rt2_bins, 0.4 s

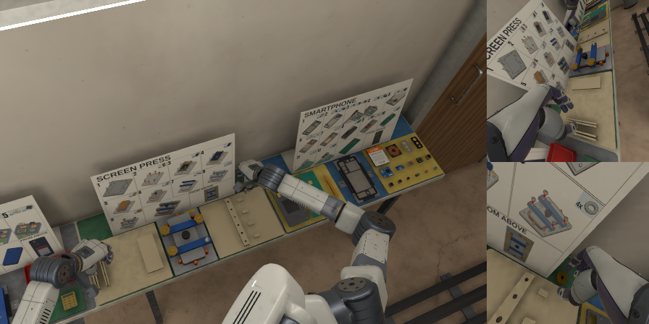R 612 -238 39, 0 9 -100, 100 0 0, 23, tips 15 20 124, 15 73 125, 6 43 74, -10 41 66, -22 39 59. L 479 266 118, 0 0 -100, -57 82 0, 26, tips 15 -26 124, 24 -68 125, 7 -67 125, -10 -41 66, -21 -39 59. Base. Camera -12 158 1404, 44 -27 -86, -40 -91 8

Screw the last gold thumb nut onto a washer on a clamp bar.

0 132 128 127 128 128 128 193 128 128 128 128 128 128 128 128 128 128 128 128 128 128 128 128 128 128 128 128 128 186 128 128 128 128 128 128 128 128 128 128 128 128 128 128 128 128 128 128
